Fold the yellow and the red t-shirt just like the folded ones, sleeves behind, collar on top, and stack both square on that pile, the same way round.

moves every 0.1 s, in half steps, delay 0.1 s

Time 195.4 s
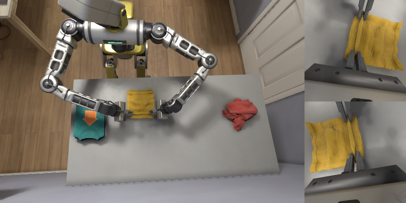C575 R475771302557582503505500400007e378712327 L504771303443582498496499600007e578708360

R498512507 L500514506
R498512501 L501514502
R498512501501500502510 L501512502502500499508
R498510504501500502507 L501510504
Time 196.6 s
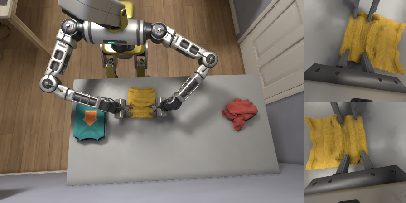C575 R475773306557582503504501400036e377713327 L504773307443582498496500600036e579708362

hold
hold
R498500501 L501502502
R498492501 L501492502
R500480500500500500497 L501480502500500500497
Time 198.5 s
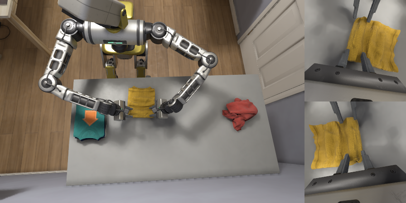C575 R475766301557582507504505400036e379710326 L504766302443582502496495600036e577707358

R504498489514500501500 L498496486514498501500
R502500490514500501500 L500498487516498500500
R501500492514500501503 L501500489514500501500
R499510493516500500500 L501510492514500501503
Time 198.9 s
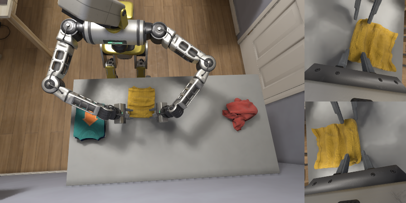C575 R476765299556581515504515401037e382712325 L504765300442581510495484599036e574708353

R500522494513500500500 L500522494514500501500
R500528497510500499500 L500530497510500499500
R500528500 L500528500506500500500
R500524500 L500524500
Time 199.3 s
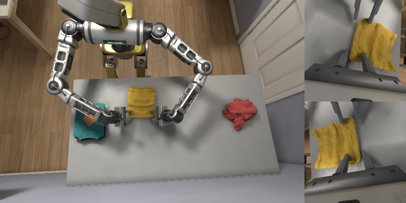C575 R476770298556580522505524403039e385716325 L504770298442580517496476597039e571710350

R500520500 L500518500
L500510500
L500504500
hold
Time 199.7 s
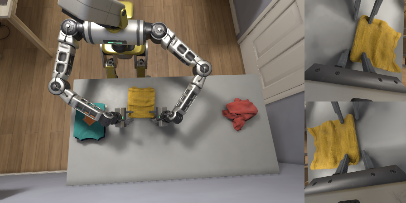C575 R476773298556580522505524403039e385717326 L504773298441579517496476597039e571711350

hold
hold
R500502500
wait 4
L500502500
R500504500 L500504500
L500506500
hold
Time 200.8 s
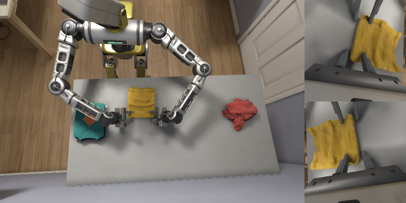C575 R476773298557580522505524403039e385717326 L504773298441579517496476597039e571711350

R501504502 L500504503
R501504504501500502493 L501504504500500500493
R500504506 L500504506
R501504507501500502487 L500504506502500499493
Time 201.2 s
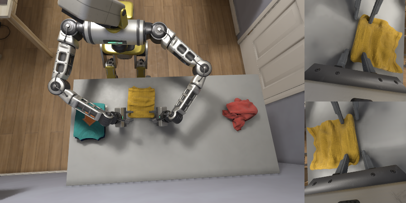C575 R476773299556580522504524403032e385717326 L504774299441579517496476597032e571712350

R500502506500500500500 L500504506
R500504506500500500493 L500504506500500500494
L500504506
R501506504500500500493 L501506504500500500492
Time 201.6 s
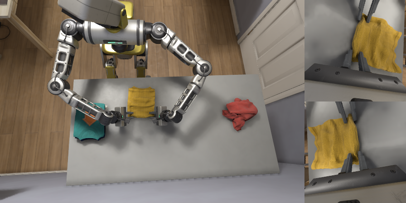C575 R476773300556579522504524403018e385717326 L504774300441579517495476597019e571711351

R500504506 L500506506
R500506506500500500495 L501506504500500500495
R501506507 L502506506
R500506506501500502495 L502508506502500499495
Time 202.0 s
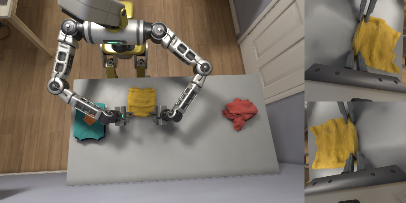C575 R476773300557579522504524403009e384717326 L504773301441579517496476597009e572711351

R498506504500498503495 L501508504500500497495
R500506503
hold
R500508503501500502500
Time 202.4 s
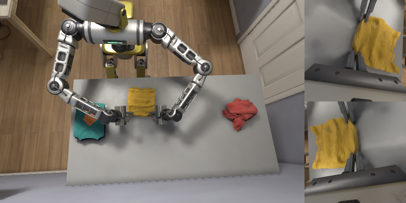C575 R476773301557580522504524403006e384717326 L504773301442579517495476597007e572711351

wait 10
R500502503498500501500 L503502503499500498500
R500494503497500500500 L503494503497500500500
R498484504494500500500 L502482506494500500500
R498474504493500501500 L502470506490502498500
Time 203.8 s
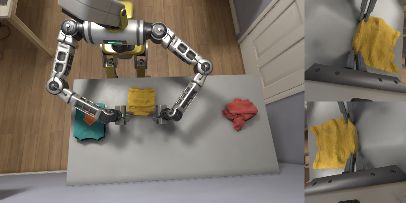C575 R476772301557580521504522403006e382716326 L504772302442580516495477597007e573710353

R498464507488500502500 L502460509487502497500
R499458508487500500500 L501456510486500499500
R499456511486500499500 L502454512484500500500
R499454511486500499500 L500454513484500500500
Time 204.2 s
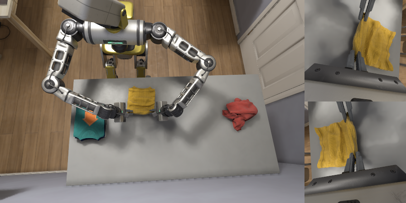C575 R475764303557581514504514401006e379710326 L504764304443582508495487599007e577707358

R498454510484500500500 L499456514486500499500
R499454511484500500500 L499454514486500499500
R499454511487500500500 L500454513487500500500
R499454511490498501500 L501454510490500501500
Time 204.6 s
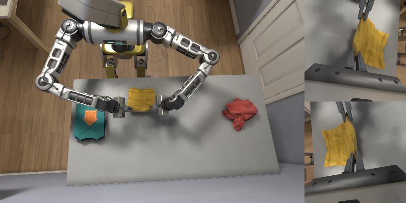C575 R475754305557582504504502400006e375703326 L504754307443582500495497600007e580703364

R501454510492498499500 L501454510493500501500
R499454511493500498500 L499454511493500501500
R499452511494500500500 L499452511493502501500
R499452511494500500500 L499452511494502500500
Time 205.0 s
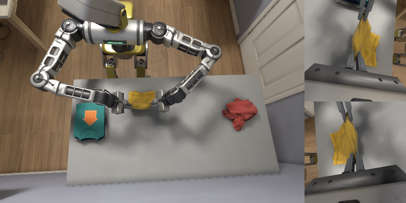C575 R475744308557582500504497400006e374698327 L504744309443582495495503600007e582701367

R499454508494500500500 L501452507494500500500
R500452506494500500500 L501454507494500500500
R500452503496500501500e500464503 L500452503494500500500
R499454498496500501500e500468503 L498454501494500500500
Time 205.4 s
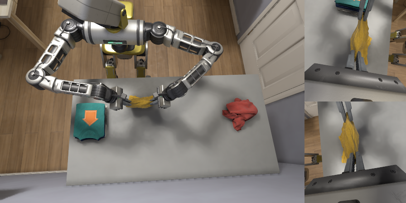C575 R475734309558582496505492400006e373692327 L504734311443582491496507600007e583698369

R497454497494500500500 L496454498494500500500
R495452497494500500500 L495454497494500500500
R491452495494500500500 L492452494494500500500
R489454493494500500500 L492452494494500500500
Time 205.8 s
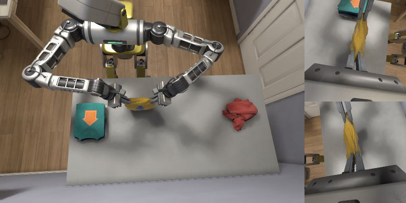C575 R474724309557582493505489401006e372686328 L503724310444582488495511599007e582696367

R488454492494500500500 L489452491494500500500e493482485
R489454491494500500500 L488454489496500501500e493478485
R488458489496500501500 L488458489496500501500e490482482
R488464489496500501500 L489464491
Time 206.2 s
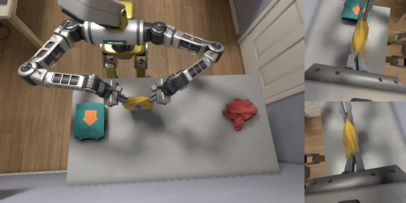C575 R472714307558581490504485401006e371682330 L501714308443581485495515599007e580692364

R492472491 L494474492497500500500
R495482494 L495482494497500500500
R497490497 L497490497497500500500
hold
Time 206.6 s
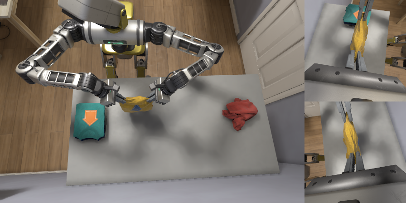C575 R470709306557581489505484401006e371681330 L499709307443581484496516599007e579691361

hold
hold
hold
hold
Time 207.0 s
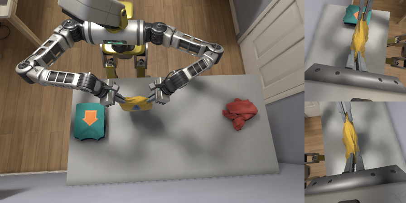C575 R470708305557581489505484401006e371681330 L499709307443581484496517598007e579691361

hold
hold
hold
hold
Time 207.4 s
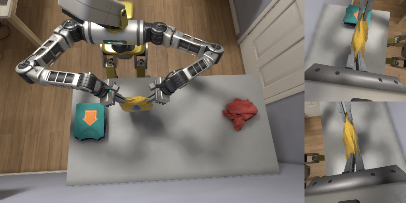C575 R470709305557581489505484401006e371681330 L499709307443581484496517598007e579691361

hold
hold
hold
hold
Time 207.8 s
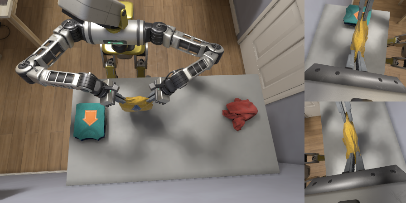C575 R470709305557581489505484401006e371681330 L499709307443581484496517598007e579691361

R493498495 L493496495
R487496490497500500500 L487494490
R477492485 L479492484497500500500
R470490480497500500500 L472490482
R464488476497500500500 L465488477497500500500
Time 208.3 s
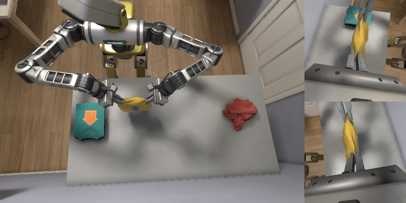C575 R467707303558581488504482402006e368681331 L496708304444581483496518598007e577690357

R460488474497500500500 L461488473497500500500
R458488472497500500500 L459488469494500500500
R460488471497500500500 L460488471
R460490471496500501500 L460488471496500501500
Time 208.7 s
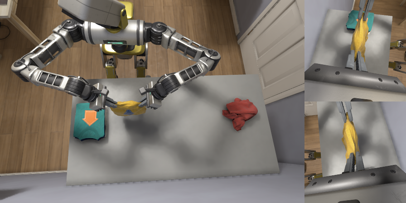C575 R459705297558580487505480402006e364683334 L487705299444581481496520598007e570688349

R459492469 L460488471496500501500
R460492471496500498500 L460490471
R459492469496500498500e483498511 L460492471497500500500
R459492469 L460492468494500500500
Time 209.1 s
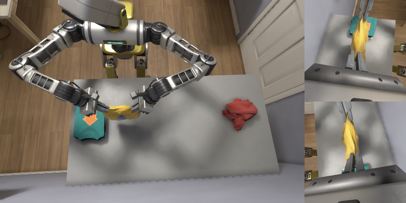C575 R450703291559580485505478403006e360684336 L479703292444580480496521598007e563686341

R461492470496502501500 L460492468
R461496470 L461494470496500501500
R460498468496500501500 L461496470
R460498468496500498500 L461498470497500500500
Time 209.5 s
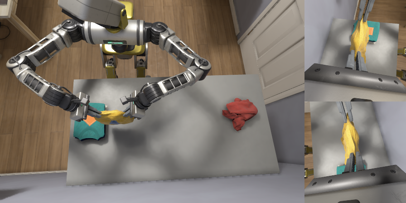C575 R442702285558580483504476403006e357684337 L470702286444579478496524597007e556684335

R460498468496500498500 L460498468494500500500
R459498469494500500500 L460498468
R459500467493500501500 L459500467494500500500
R456500464 L459500464493500501500
